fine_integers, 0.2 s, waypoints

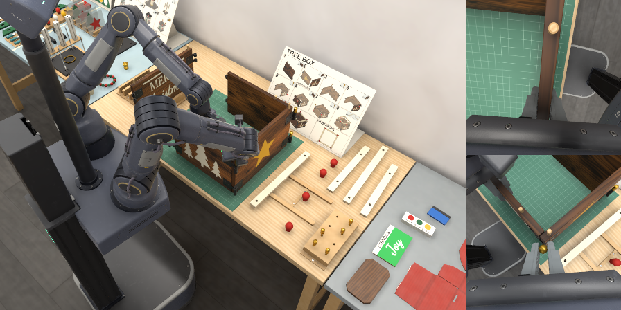R 369 -294 248, 25 44 -86, 87 -48 1, 13. L 364 -118 184, 0 0 -100, -99 -13 0, 15. Base. Camera -237 -948 1313, 43 48 -77, 75 -66 1
36875,-29432,24752,-24161,-14288,-6615,1268,36365,-11758,18372,-23608,20678,49,1489,0,0,0

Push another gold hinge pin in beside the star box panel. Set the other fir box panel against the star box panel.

36823,-29422,24563,-24160,-14286,-6531,0,36352,-11776,18556,-23605,20677,49,3,13,-14,-3
